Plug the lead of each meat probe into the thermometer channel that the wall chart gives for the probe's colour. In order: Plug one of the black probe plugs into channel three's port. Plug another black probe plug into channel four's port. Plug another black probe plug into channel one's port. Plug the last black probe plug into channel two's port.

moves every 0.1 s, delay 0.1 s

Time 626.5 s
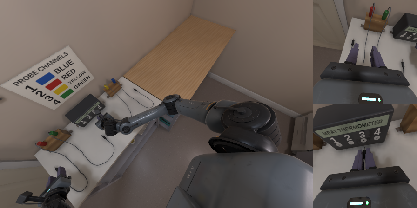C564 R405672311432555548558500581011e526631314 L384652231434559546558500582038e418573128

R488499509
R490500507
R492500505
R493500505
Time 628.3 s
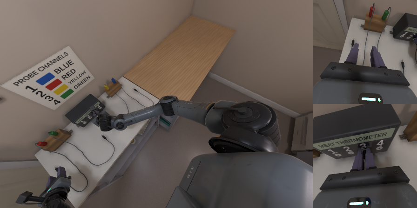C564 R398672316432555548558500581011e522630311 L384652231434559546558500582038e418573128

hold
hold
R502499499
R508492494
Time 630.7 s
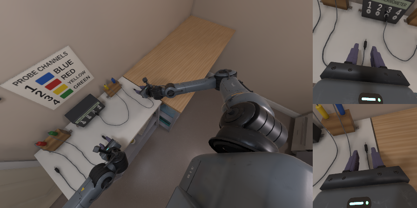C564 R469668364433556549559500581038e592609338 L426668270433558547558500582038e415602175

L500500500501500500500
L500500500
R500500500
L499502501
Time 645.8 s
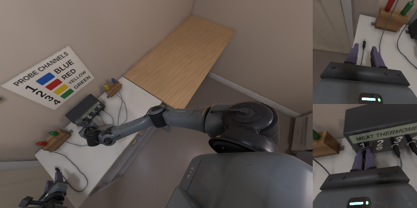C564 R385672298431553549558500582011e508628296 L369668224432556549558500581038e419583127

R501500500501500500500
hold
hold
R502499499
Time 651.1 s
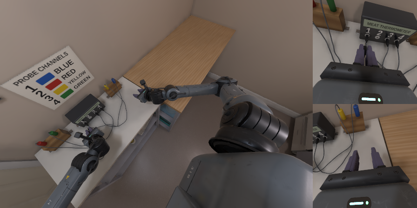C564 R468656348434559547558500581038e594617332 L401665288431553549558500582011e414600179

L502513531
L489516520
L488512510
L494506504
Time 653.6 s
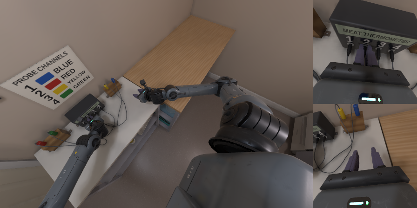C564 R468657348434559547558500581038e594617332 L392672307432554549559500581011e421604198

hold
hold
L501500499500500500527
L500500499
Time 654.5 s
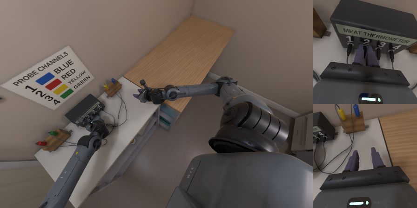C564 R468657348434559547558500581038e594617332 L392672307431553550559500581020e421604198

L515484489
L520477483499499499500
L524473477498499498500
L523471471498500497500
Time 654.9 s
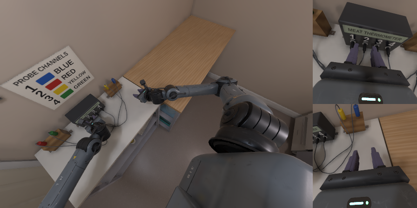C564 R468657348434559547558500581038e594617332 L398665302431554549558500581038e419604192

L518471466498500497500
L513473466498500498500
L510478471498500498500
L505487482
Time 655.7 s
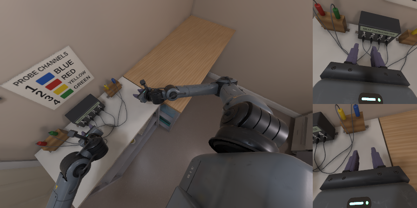C564 R468657348434559547558500581038e594617332 L408648283434559547558500581038e421614173

hold
hold
hold
hold
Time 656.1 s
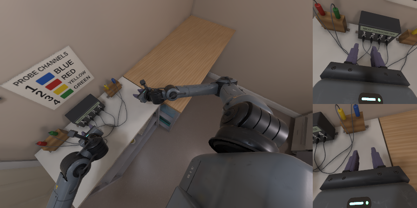C564 R468657348434559547558500581038e594617332 L408648283434559547558500581038e421614173

hold
hold
hold
hold
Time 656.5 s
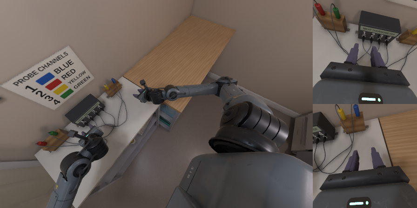C564 R468657348434559547558500581038e594617332 L408648283434559547558500581038e421614173

done
